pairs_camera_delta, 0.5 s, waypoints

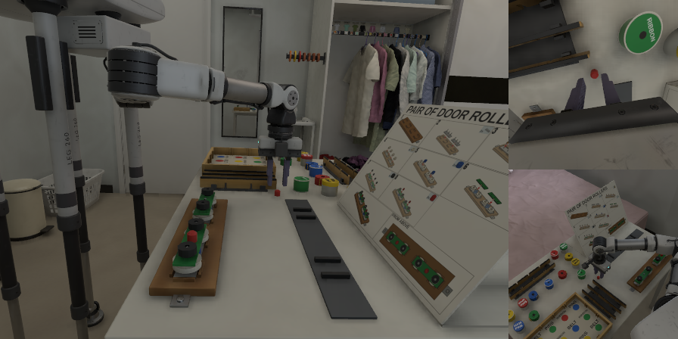R 63 32 817, -4 97 25, 100 3 5, 30. Base. Camera 274, 4 -97 -25

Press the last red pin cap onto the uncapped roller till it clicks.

position x=+2 y=+7 z=+4 | base forward=+0 left=+0 turn_left=+0.0
